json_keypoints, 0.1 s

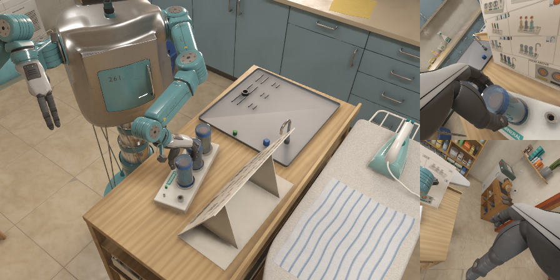R 442 -273 443, 0 0 -100, 100 0 0, 96, tips 15 -12 123, 21 106 124, 4 106 125. L 515 64 144, 0 0 -100, 16 -99 0, 64, tips 15 -7 124, 24 -86 125, 6 -86 125. Base. Camera 1342 -221 1142, -63 29 -72, 43 90 0
{"right": {"points": [442.2, -272.8, 563.0, 384.4, -272.9, 442.9, 500.4, -272.7, 443.1], "thumb": [15.0, -12.0, 123.1], "index": [21.2, 105.6, 124.3], "middle": [4.0, 106.3, 125.3]}, "left": {"points": [515.2, 64.0, 264.1, 521.7, 22.8, 144.0, 508.5, 105.5, 144.1], "thumb": [15.4, -7.2, 124.2], "index": [23.6, -85.8, 125.2], "middle": [5.9, -86.1, 125.4]}, "base": [0.0, 0.0, 0.000]}

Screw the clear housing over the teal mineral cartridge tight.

{"right": {"points": [442.1, -272.8, 563.1, 384.3, -272.9, 443.0, 500.3, -272.6, 443.1]}, "left": {"points": [515.3, 64.0, 266.1, 527.4, 23.6, 146.2, 505.0, 104.2, 146.0], "thumb": [15.9, -6.6, 124.1], "middle": [5.9, -86.3, 125.4]}, "base": [0.0, 0.1, 0.000]}
